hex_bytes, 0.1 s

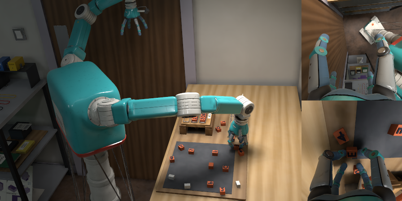R 282 1061 1384, -11 99 10, -56 -15 82, 38, tips 0 -25 123, 26 0 123, 0 26 123, -26 0 123. L -165 674 1962, 0 100 0, 44 0 -90, 126, tips 0 73 123, 73 0 123, 0 -73 123, -73 0 123. Base. Camera 1092, -5 50 87, 99 11 0

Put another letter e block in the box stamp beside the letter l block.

800800800800800800DA68008247EE7C98007E88007CD7E88338007E8800800800800800800000800800800800800800800800800800800800800800800
